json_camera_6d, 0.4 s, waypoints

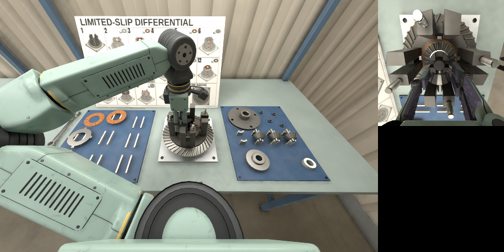R -28 -15 474, 0 64 76, -1 76 -64, 46. Base. Head 0 50. Camera 460, 0 -64 -77
{"arm": {"position": [-0.028, -0.015, 0.474], "rotation": [1.000, 0.007, -0.008, -0.010, 0.764, -0.645], "gripper": 0.046}, "base": [0.000, 0.000, 0.000], "head": [0.001, 0.873]}

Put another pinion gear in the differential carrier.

{"arm": {"position": [-0.009, -0.063, 0.414], "rotation": [0.994, 0.084, -0.074, -0.112, 0.762, -0.638], "gripper": 0.050}, "base": [0.000, 0.000, 0.000], "head": [0.001, 0.873]}
